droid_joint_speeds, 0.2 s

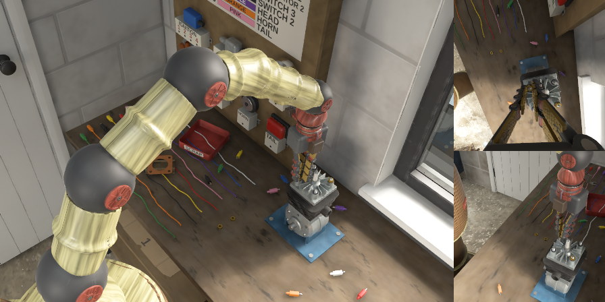R joints 30 26 27 76 0 50 101, 599 -326 258, 1 0 -100, 75 -66 0, 12. Torso joints 334. Base. Camera -320 -410 1306, 65 21 -73, 32 -95 2

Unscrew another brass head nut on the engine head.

[0.00, 0.00, 0.00, -0.01, 0.00, 0.01, -2.16, 0.95, 0.000, 0.000, 0.000, 0.00]
